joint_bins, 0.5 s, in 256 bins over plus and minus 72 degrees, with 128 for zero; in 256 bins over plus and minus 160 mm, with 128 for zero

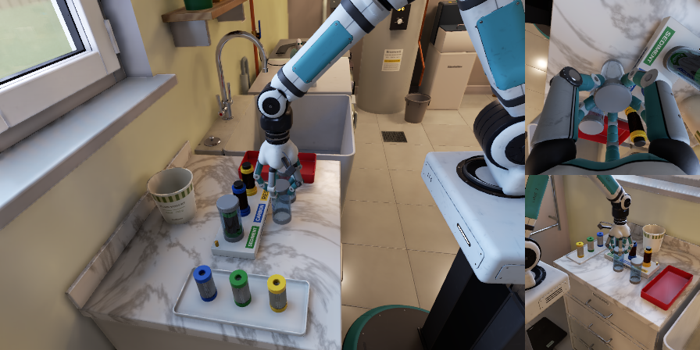R joints 10 22 114 0 44 23, 531 -85 138, 0 0 -100, 83 -56 0, 50, tips 0 -33 145, 31 -9 146, 19 27 146, -19 27 145, -31 -10 146. Torso joints 846. Base. Camera 479 557 650, 12 -80 -59, -99 -9 -8

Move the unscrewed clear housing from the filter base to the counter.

128 132 128 128 124 134 57 128 127 130 130 128 130 129 129 130 127 129 130 127 127 130 128 128 128 128
